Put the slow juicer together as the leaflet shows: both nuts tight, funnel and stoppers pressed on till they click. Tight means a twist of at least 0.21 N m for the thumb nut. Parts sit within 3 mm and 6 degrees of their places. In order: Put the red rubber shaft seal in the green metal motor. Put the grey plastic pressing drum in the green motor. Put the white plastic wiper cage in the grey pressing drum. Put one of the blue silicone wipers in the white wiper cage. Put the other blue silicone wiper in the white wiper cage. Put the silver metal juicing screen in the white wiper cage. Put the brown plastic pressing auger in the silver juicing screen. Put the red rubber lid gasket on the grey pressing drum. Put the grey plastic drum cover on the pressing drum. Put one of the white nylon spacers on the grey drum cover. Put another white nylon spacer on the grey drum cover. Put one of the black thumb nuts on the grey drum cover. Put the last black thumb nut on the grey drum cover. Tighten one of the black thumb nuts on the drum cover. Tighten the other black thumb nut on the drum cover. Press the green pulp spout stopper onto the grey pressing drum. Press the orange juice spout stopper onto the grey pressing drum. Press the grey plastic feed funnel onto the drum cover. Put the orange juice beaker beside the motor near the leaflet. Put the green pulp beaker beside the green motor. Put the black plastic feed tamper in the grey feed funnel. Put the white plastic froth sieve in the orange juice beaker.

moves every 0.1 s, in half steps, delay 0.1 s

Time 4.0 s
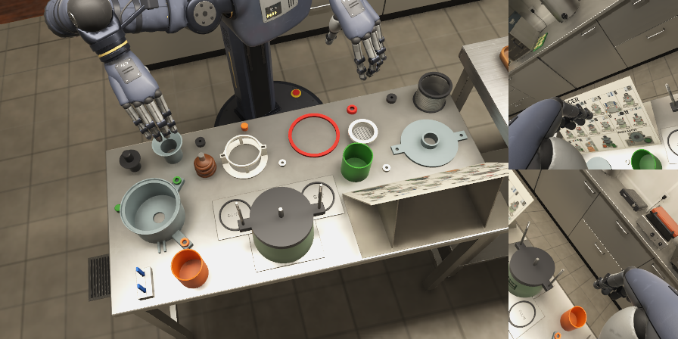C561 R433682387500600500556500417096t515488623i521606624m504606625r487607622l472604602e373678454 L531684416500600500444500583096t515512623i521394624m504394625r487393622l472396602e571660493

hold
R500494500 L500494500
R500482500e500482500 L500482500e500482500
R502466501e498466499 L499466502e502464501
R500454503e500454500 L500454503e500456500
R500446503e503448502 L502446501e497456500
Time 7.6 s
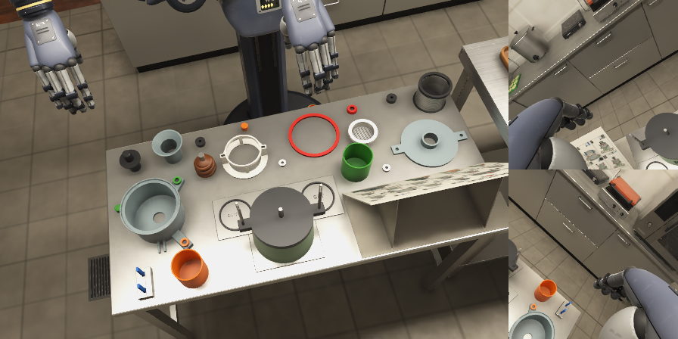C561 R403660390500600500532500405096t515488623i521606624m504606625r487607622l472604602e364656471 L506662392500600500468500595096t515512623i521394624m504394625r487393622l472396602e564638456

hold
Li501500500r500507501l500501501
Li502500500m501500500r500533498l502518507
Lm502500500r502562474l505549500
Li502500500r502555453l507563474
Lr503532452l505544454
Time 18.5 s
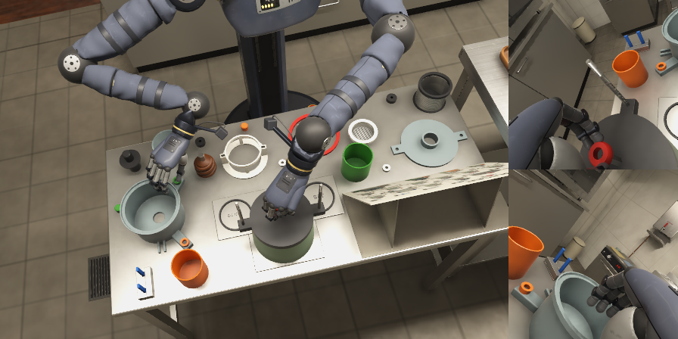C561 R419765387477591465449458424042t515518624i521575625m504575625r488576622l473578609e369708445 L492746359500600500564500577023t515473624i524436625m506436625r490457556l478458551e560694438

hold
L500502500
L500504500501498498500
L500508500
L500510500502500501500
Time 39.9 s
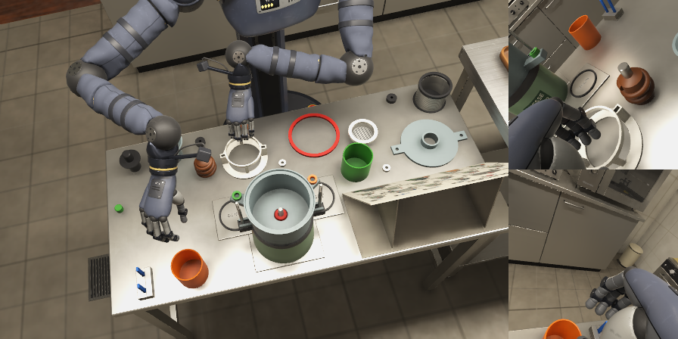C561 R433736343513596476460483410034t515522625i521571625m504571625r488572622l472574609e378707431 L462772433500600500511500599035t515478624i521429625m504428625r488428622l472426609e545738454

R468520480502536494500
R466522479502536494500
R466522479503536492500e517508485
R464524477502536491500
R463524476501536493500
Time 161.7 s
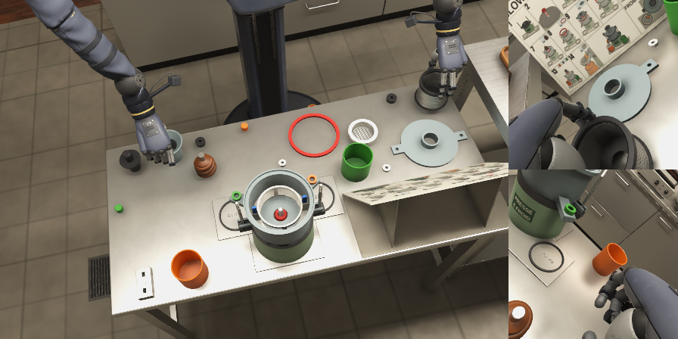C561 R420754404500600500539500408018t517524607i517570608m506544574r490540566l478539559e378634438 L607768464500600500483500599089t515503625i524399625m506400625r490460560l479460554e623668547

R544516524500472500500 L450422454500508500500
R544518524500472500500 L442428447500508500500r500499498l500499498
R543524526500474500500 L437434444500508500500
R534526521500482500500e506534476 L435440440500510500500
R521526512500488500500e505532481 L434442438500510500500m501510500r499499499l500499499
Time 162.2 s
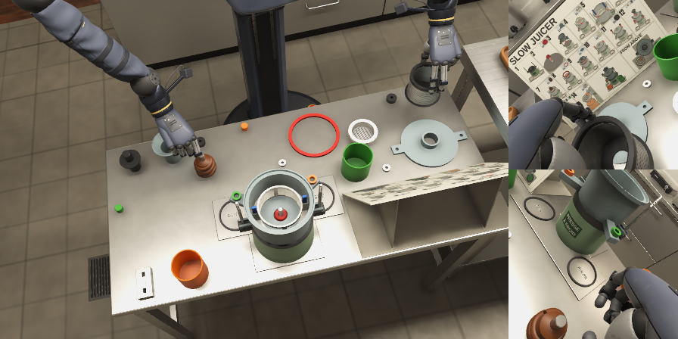C561 R433759411499600500561500421018t517524607i517570608m506544574r490540566l478539559e379641432 L593747452500600500490500599089t515503625i524399625m506400625r491459557l479459552e624669544

R509518505e500522490 L432446437500512500500e519512414
Re498510499 L431448436500512500500
R500500500 L432450434500514500500i498512502r500498499
L431454436499516502500
L429456435499516502500
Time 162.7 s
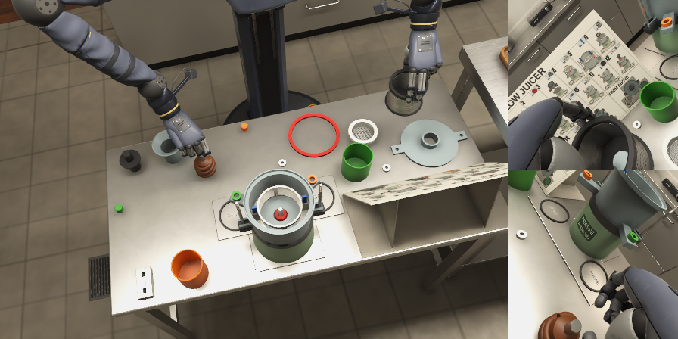C561 R436763413499600500565500424018t517524607i517570608m506544574r490540566l478539559e380646429 L575732435501600500502500600089t515503625i524399625m506400625r490458556l478458551e628672520

L428456434500516500500
L428458434500516500500e480488396
L428458434500518500500e473482401
Re500500500 L428460434497518500500e466480403
L426462432497516500500
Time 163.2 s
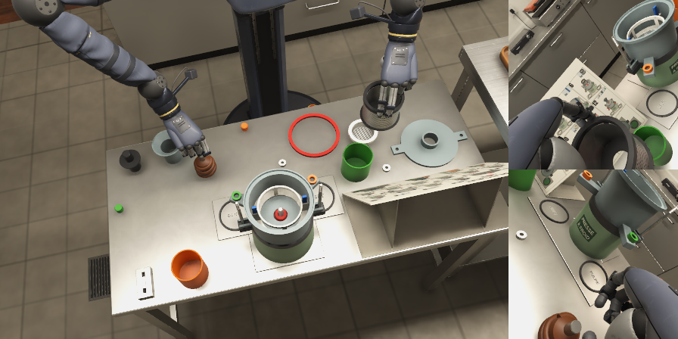C561 R436763412499600500565500424018t517524607i517570608m506544574r490540566l478539559e380646429 L555721417500600500517500598089t515503625i524399625m506400625r490457556l478458550e623670491

L428466434500516500500
L426466432500516500500
L426466432499516502500
L426470432499514502500e438480427
L424472431497514500500
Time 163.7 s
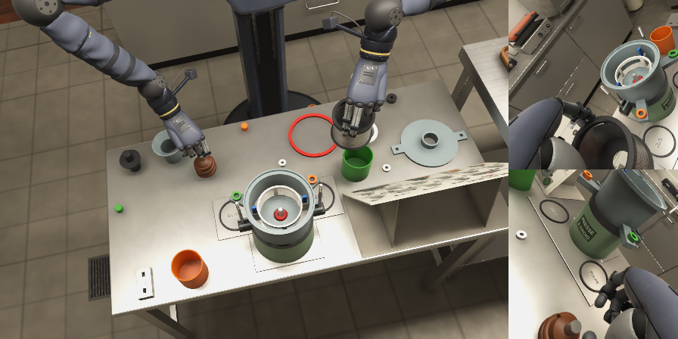C561 R436763412499600500565500424018t517524607i517570608m506544574r490540566l478539559e380646429 L534711398500600500533500594089t515503625i524399625m506400625r490457556l478458550e609666467

L424472431497512500500
L424476431499510502500
L423482430500510500500
L423488430498510499500
L423494430497508500500e410496453
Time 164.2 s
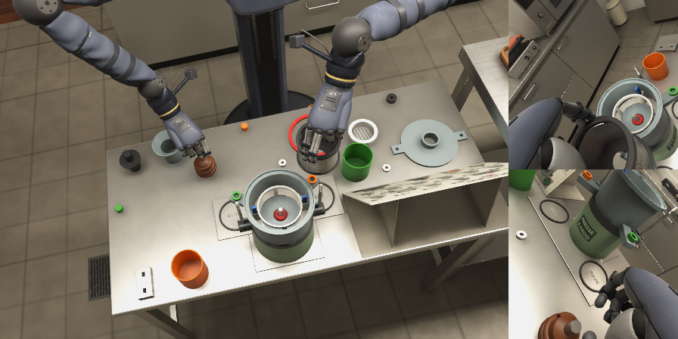C561 R436763412499600500565500424018t517524607i517570608m506544574r490540566l478539559e380645430 L513705379500600501543499590089t515503625i524399625m506400625r490457556l478458550e588663449

L427508431497506500500e408506459
L432522434497506500500e406514468
L447544451499506502500e426524478
L467554467
L487556485497502500500
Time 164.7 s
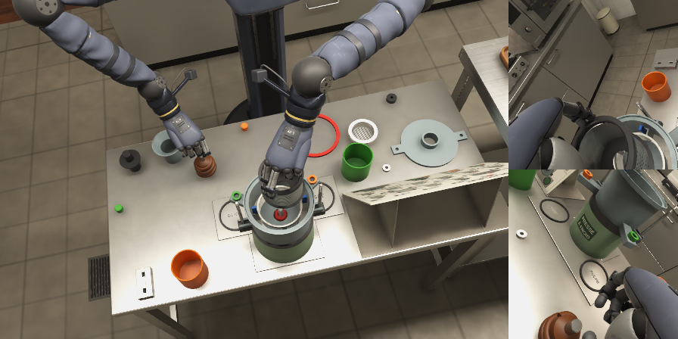C561 R435763413499600500565500424018t517524607i517570608m506544574r490540566l478539559e380646430 L493710362500600500550500587089t515503625i524399625m506400625r490457556l478458550e563665439

L498556496
L503548500
L502540501
L500522500
L500506500
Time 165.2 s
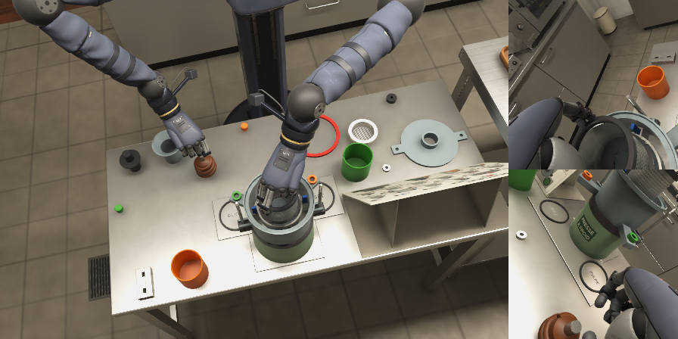C561 R436763412499600500565500424018t517524607i517570608m506544574r490540566l478539559e380646430 L492724359500600499551501586089t515503625i524399625m506400625r490457556l478458550e560673438

hold
hold
hold
hold
Rt501498503i500503504m500500503
Rt501490512i500513514m499503520
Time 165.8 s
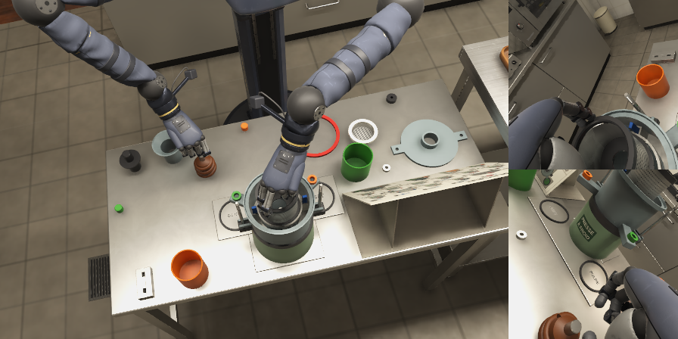C561 R436763412499600500565500424018t517524607i517570608m506544574r490540566l478539559e380646430 L491725359500600499551501586089t515503625i524399625m506400625r490457556l478458550e560674438

Rt501477517i501526516m499525542
Rt500469513i506527511m500549546
Rt499474505i505518503m501558530
Rt498486500i505507500m501534510
Rt498494499i503505499m501520500
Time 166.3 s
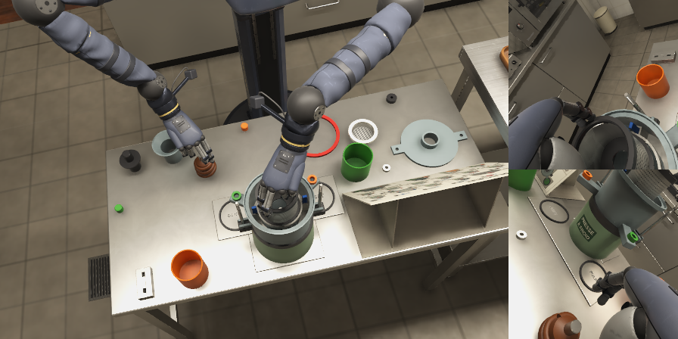C561 R436763412499600500565500424092t517491624i521602625m506595626r490540566l478539559e380646430 L491724359500600499551501586089t515503625i524399625m506400625r490457556l478458550e560674438

hold
Lt500477501
Rt499504501i500495501m500497500 L502500501
Rt499511501i500484501m500488500 L502502504500500503500
Rt500514501 L505504506501500506500
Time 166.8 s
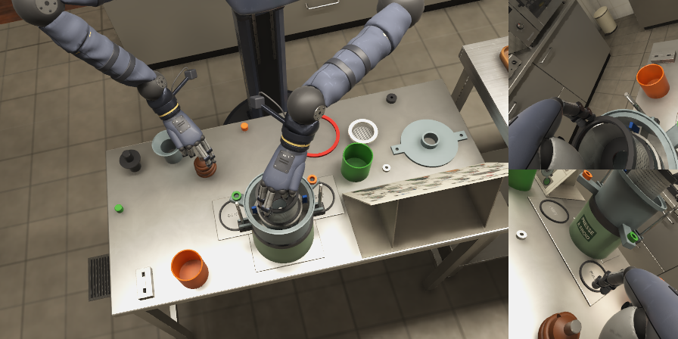C561 R436763412499600500565500424096t515490624i524602625m506604626r490540566l478539559e380646430 L492725359500600499551501586089t515503625i524399625m506400625r490457556l478458550e560674438

Rt500513500i500488500m500489500 L506506505
Rt500511500i500488500m500488500 L503508502
Rt500513500i500487500m500488500 L499510502
Rt500514500i500488500m500488500 L497510500
Rt500512500i500489500m500488500 L500510500
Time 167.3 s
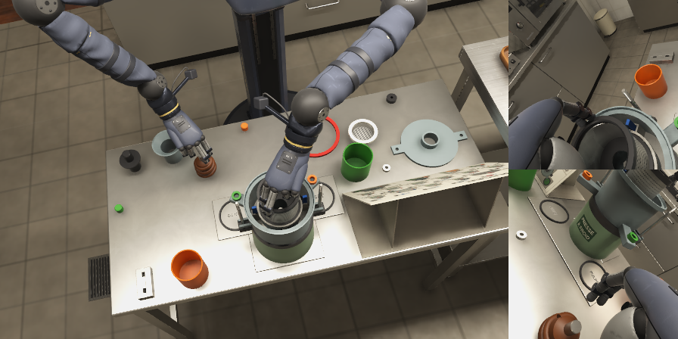C561 R436763412499600500565500424056t515511624i524579625m506584626r490540566l478539559e380646430 L492727360498600500551502586089t515503625i524399625m506400625r490457556l478458550e562676439

Rt500510500i500495500m500488500 L502508501
Rt500502500i500496500m500494500 L502508501
Rt500502500m500496500 L500508500
L500510500
Rt500508499i500496500m500495499r500500499l501500499 L499510502
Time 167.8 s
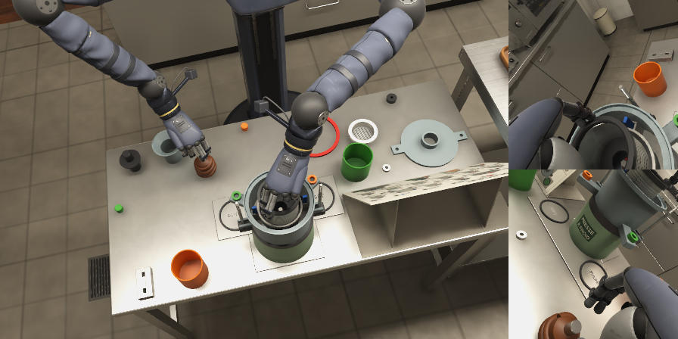C561 R436763412499600500565500424036t515521624i524571625m506572626r490540566l478539559e380646430 L492730360498600500551502586089t515503625i524399625m506400625r490457556l478458550e561677439

Rt500502500i500499500m500498500r500500501l501500500 L500508500
Rt500501500m500500499 L502508501
Ri500502500m500502500r500500501l500500501 L502508501
L500508500
L499510502
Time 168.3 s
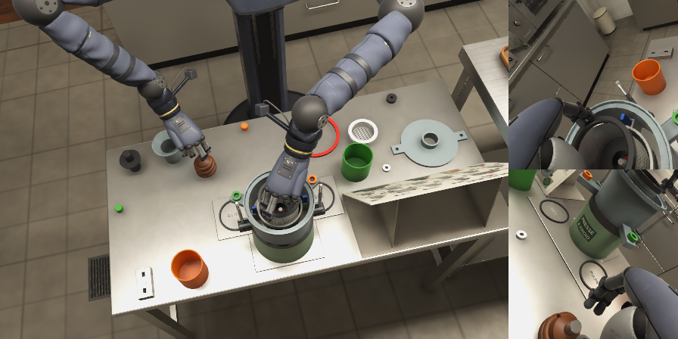C561 R436763412499600500565500424032t515524624i524570625m506570625r490540567l479539559e380646430 L492733360498600500551502586089t515503625i524399625m506400625r490457556l478458550e561679439

L499510502
L502510501
L502508501
L502508501
L500508500
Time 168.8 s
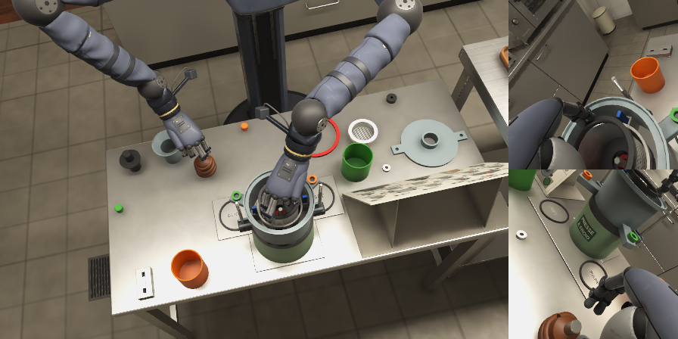C561 R436763412499600500565500424032t515523624i524570625m506570625r490540567l479539560e380646430 L492735360498600500551502586089t515503625i524399625m506400625r490457556l478458550e561681439

L500510500
L500508500e499500502
L500508500e499500502
L500508500e499502502
L502510501e500504500
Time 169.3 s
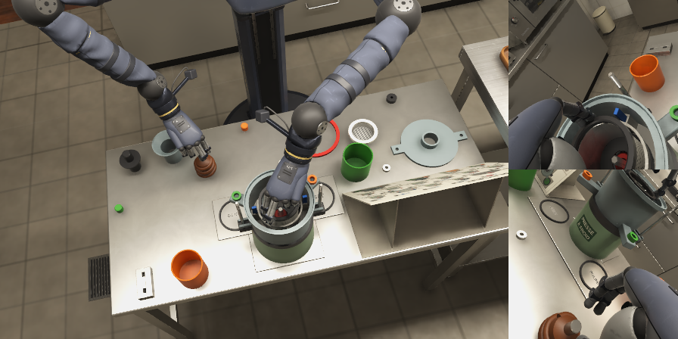C561 R436763413499600500565500424032t515523624i524570625m506570625r490540567l479539560e380646430 L492738360498600500551502586089t515503625i524399625m506400625r490457556l478458550e560681439

L502508501
hold
L500504500
hold
L500500500
hold
L500500500
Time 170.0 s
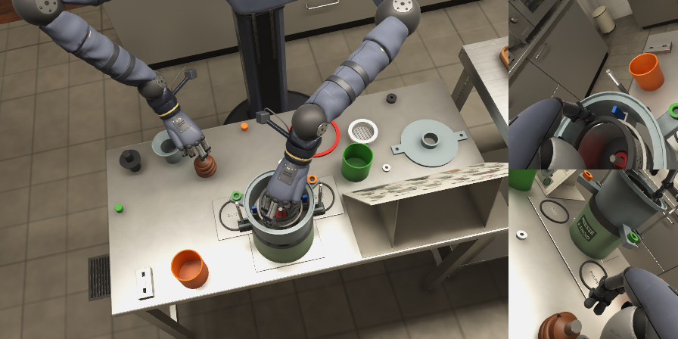C561 R436763413499600500565500424032t515523624i524570625m506570625r490540567l479539560e380646430 L492739360498600499551502586089t515503625i524400625m506400625r490457556l478458550e560682439

hold
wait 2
R500514500500498500500 Lt501479501i498511502m501510501
R502528501 Lt501491501i499505501m501504500
R500536503 Lt500501500i500499500m500499500
R499538502 Lt500502500i500498500m500498500
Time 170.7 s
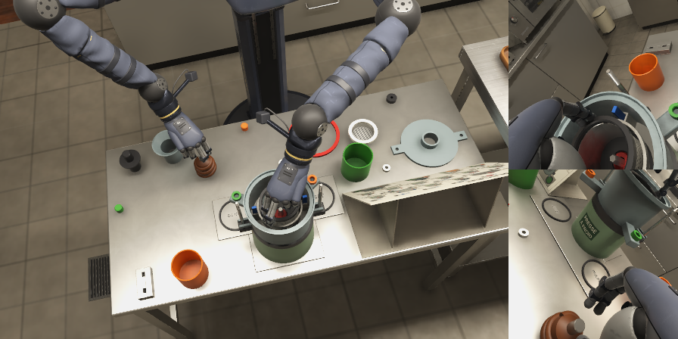C561 R436766413499600500566501425032t515523624i524570625m506570625r490540567l479539560e379649429 L492739360497600499551502586089t515504624i524399625m506400625r490457556l478458550e560682439

R500534500e496536495 Lt500502500i500497500m500497500
R500526500e499526494 Lt500503500i500497499m500496500
R500514500e498516499 Lm500497500
Re499508502 Lt500502500i500499500r500501501l500501501
Lt500501500
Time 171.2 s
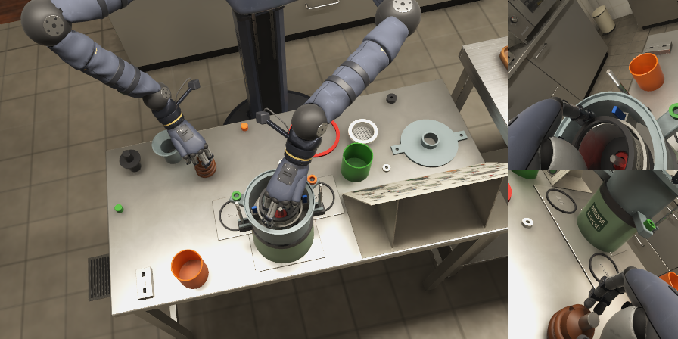C561 R436774413499600500566501425032t515523624i524570625m506570625r490540567l479539560e378657428 L492739360498600500551502586096t515509624i524397625m506395625r490457556l478458550e560682439

Li500497499
R500500500 Lt500501500i500499500r500501502l500500502
Lr500501506l501501505
Rt500505500i500495500m500496500 Lr500501506
Lt501501500r500501503l500501502
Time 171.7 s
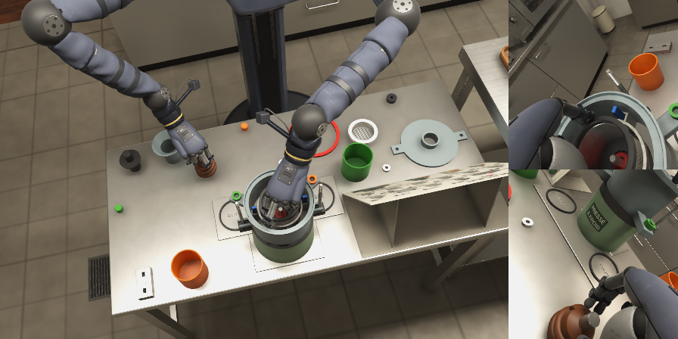C561 R436774413499600500566500425032t515523624i524570625m506570625r490540567l479539560e378657428 L492739360498600500551502586096t514510624i524396625m506395625r490459560l478460554e560682439

Rt500505500i500495500m500495500 Lr500500502l500500502
Rt500504500i500495500m500495500 Lr500500502
Rt500504500i500495500m500496500
Rt500504500i500494500m500495500 Lr500500502l500500502
Rt500504500i500494500m500495500
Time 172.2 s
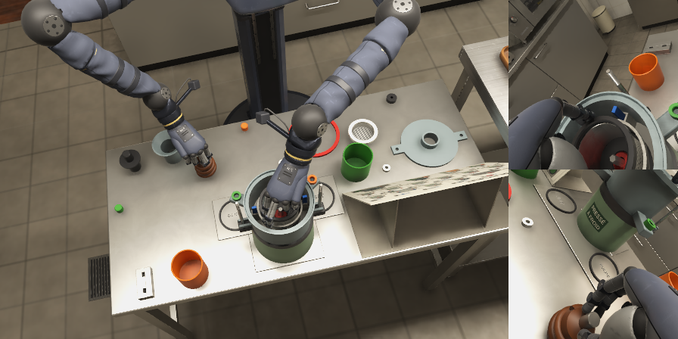C561 R436774413499600500566500425017t515531624i524562626m506563625r490540567l479539560e378657428 L492739360498600500551502586096t515511623i524397625m506395625r490459564l478460557e560682439

Rt500504500i500494500m500495500 Ll501500501
Rt500499500i500500499m500495500
Rt500502500i499497499m500499500
Rt501513496i498492497m500496497r500500498l500500499
Rt502522493i498488497m500493496r500500497l501500497
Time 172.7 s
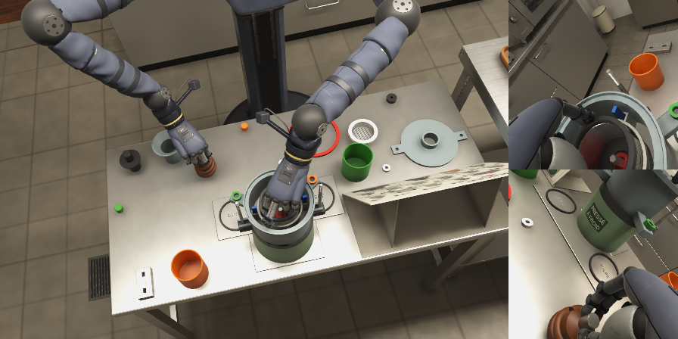C561 R436774413499600500566500425012t515532625i524559626m506559626r490540567l479539560e378657428 L492739360498600500551502586096t515511623i524397625m506395625r490459565l479460559e560682439

R502488501500498500500t502521492i498488496m499492496 L502490501
R502468501m499491496r500500497l501501497e499468507 L502470501
R505440496t503521492i497487495r500500497l501500497e505438509 L506452502r500501501l500501501
R511414493t503519493i497488495r500500497e516410512 L515444504
R517398488t503522492i497486495m500490496r500500497l500500498e533394513 L536452505
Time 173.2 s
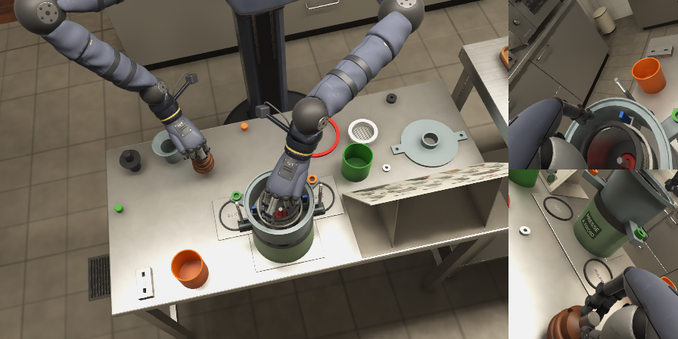C561 R436765412500600500567500425009t514535624i524558626m506558625r490540562l479539555e378651430 L493732360498600499551502586096t515511623i524397625m506395625r490460566l479461559e562679439

R525396481500500500500t504524490i497485494m500489495r500500497l500500498e541390516 L568468510500498500500
R532398472t504527488i497484493m500488494l500500498e550396521 L591486517
R540404465r500501498l500501498e558402520 L600500525500498500500
R548410458 L601510530501496498500
R552416452500502500500t505527489i495485494r499501498 L600518535
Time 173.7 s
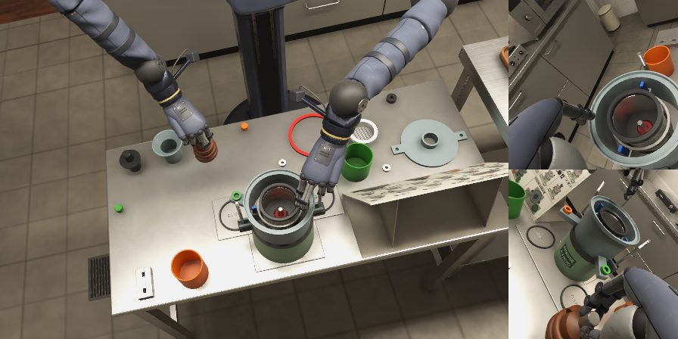C561 R444738405500600500567500425008t514535624i526557625m507558625r491540558l479540552e390622434 L514727364498600499549502587096t515511623i524397625m506395625r490460566l479461560e579676444

R556422447e555442517 L597524538502496501500
R560426445r499501499l500501499e556454513 L595528541502496501500
R554440451500500500500e545468507 L581524535501496498500
R541460464e523486500 L558518527
R529472472i495484493m499487493r500502499e507500498 L538516522501498498500
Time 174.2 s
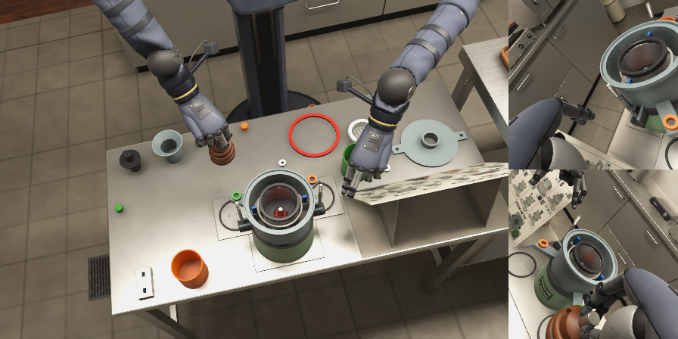C561 R459719391499600500566501425008t514535624i525558626m507558625r490541557l478541551e405607438 L539733374498600499546501589096t515511623i524397625m506395625r490460566l479461560e599679457

R522476474e501504496 L531514519
R524478476e501504496 L532512517500498500500
R531476473e502506491 L538514522500496500500
R539472467e505510486 L546518528
R542470462e506512482 L552520531502498501500
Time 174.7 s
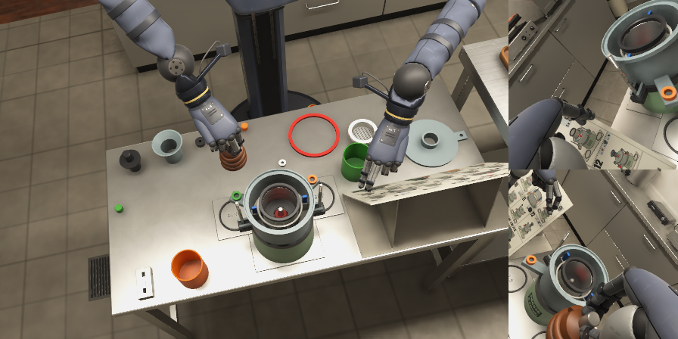C561 R467713383500600500566500425009t515535624i523559626m507558625r490543556l478541551e407607436 L549737379499600499543501590096t515511623i524397625m506395625r490460566l479461560e606680465

R546472460e502522474 L554524535502496501500
R557470446e498540458 L562530543500494500500
R568472436e503556444 L575538553501494498500
R572486434e515562438 L579540559501496498500
R567504440e524564440 L578542563500496500500
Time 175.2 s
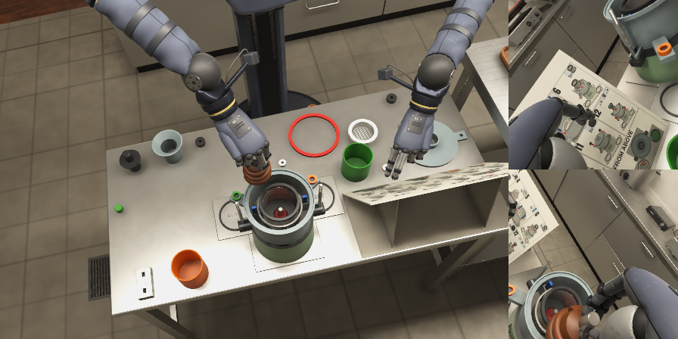C561 R483706368499600500566501425009t515534624i523559626m507558625r490543556l478541551e408616426 L567746391499600500540500592096t515511623i524397625m506395625r490460566l479461560e616682479

R549526457498502499500e521562448 L575544563500494500500
R527544475e512554461 L571546565501494498500
R510548490e511536476 L567546567501496498500
R501538498 L563550569500496500500
R499520502 L560554569
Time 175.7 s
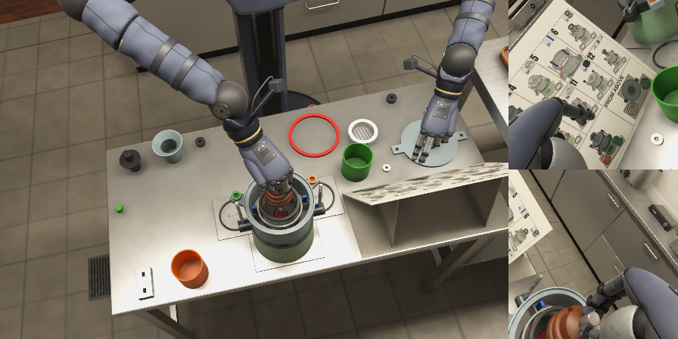C561 R492715360500600500565501424009t515534624i523559626m507558625r490543556l478541551e413631414 L587758409500600500535500594096t515511623i524397625m506395625r490460566l479461560e624684499

L558558568500498500500
L552564563
L541566555501498498500
L526558535e499506507
L511544519500498500500
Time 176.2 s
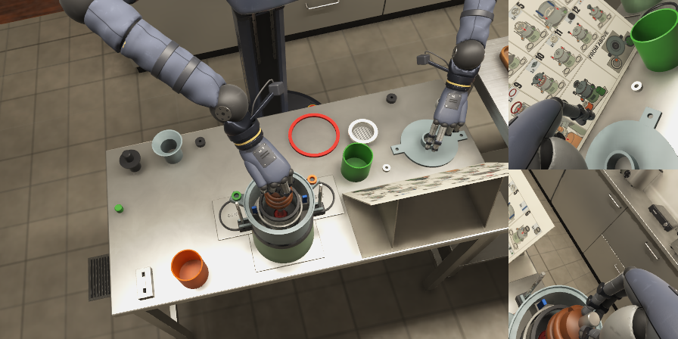C561 R492717360500600500565500424009t515534624i523559626m507558625r490543556l478541551e413632413 L601775425500600500533500594096t515511623i524397625m506395625r490460566l479461560e626685513

L504522505
L500508503
hold
hold
hold
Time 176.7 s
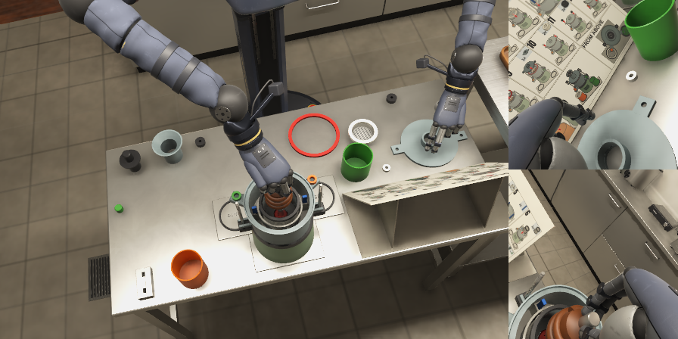C561 R492717360500600500565500424009t515534624i523559626m507558625r490543556l478541551e413632413 L601780427500600500533500594096t515511623i524397625m506395625r490460566l479461560e625686512

R500502500 Li500499500m500501500
R500514500496502499500e494514495 Lt500492501i500508500m500509500
R499528502491504495500e487530490 Lt500489501i500511500m500512500
R499536502e490530490 Lt500486501i500511500m500512500
R498538499 Lt500489500i500509500m500511500
R500536500498500499500 Lt499496500i500505500m500505500
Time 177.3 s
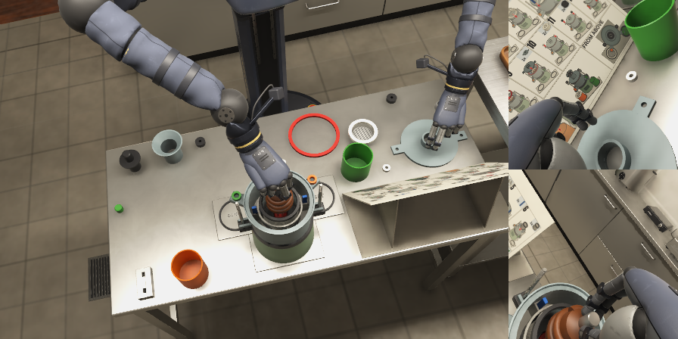C561 R492722360502600496564496423009t515534624i523559626m507558625r490543556l478541551e412637412 L601780427500600500533500594079t516500625i524407625m506406625r490460566l479461560e625686512

R502528501 Lt499496500i500504500m500505500
R502516501 Lt500493500i500503500m500503500r500500499l500499499
Lt500498500i500501500m500502500r500499500l500499500
R499498502 Lt501494500i500504500m500504500r500500499
Lt500502500i500499500m501500500r500500501l500500501
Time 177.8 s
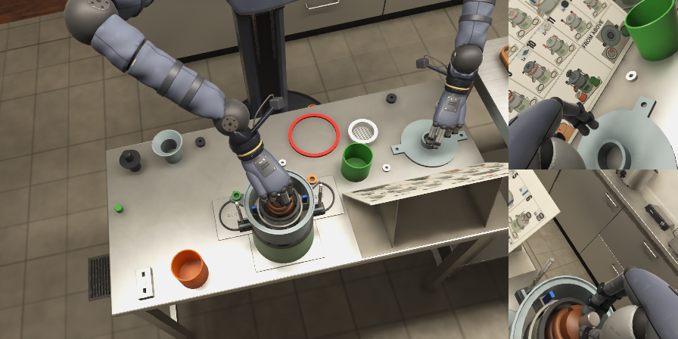C561 R492729360502600495564495423009t515534624i523559626m507558625r490543556l478541551e412641410 L601780427500600500533500594062t515491625i524414626m506414625r490460566l479461559e625686512

Li500499500m500499500
hold
Rt503527489i498484494
R500502500
R498506499
R500508500
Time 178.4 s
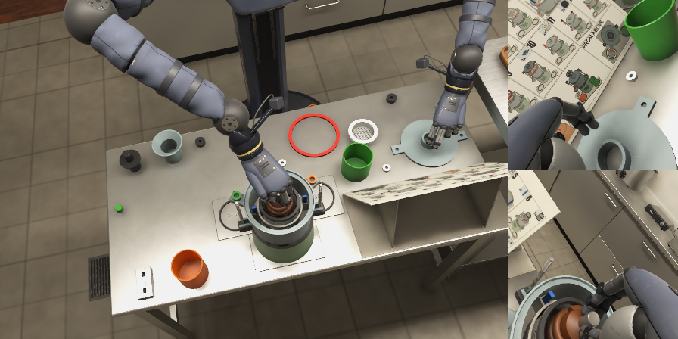C561 R492729360502600495564495423009t515535624i524559626m507558625r490543556l478541551e412641410 L601780427500600500533500594064t515492625i524414626m506414625r490460566l478461560e625686512

R500508500
R499508502
R499508502
R500508500
R500508500
